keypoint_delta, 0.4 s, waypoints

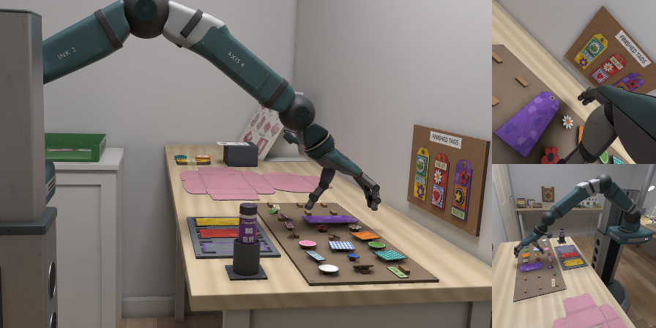R 219 291 1172, 1 100 0, 98 -1 19, 96, tips 16 -25 115, 21 118 116, 4 119 118. Base. Camera 343, 1 17 99, 100 -4 0

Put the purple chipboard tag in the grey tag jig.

R499500503501501499501501500t500499499i500500500m500500500 B555500500
